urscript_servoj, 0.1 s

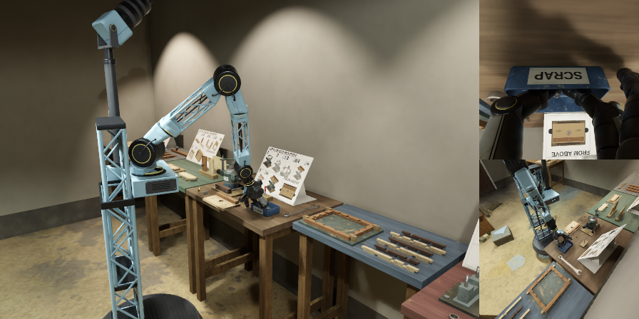R joints 33 46 22 132 -11 -19 -112, 638 -50 874, 47 18 -87, -24 97 7, 8, tips 0 -16 176, 30 94 176, 0 15 179, -30 95 177. Torso joints 591. Base. Camera -163 -1633 1564, 38 89 -23, 92 -39 -1
servoj([0.5687, 0.7952, 0.3877, 2.2962, -0.1848, -0.3244, -1.9519])
rq_move(242)
set_thumb([0.000, -0.016, 0.176])
set_index([0.030, 0.094, 0.176])
set_middle([0.000, 0.015, 0.179])
set_ring([-0.030, 0.095, 0.177])
set_torso([0.591])
set_base([0.000, 0.000, 0.0000])

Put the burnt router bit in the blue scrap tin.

servoj([0.5741, 0.7767, 0.3951, 2.3007, -0.1863, -0.3100, -1.9450])
set_thumb([0.000, -0.017, 0.175])
set_index([0.030, 0.095, 0.176])
set_middle([0.000, 0.015, 0.178])
set_base([0.000, 0.000, -0.0002])
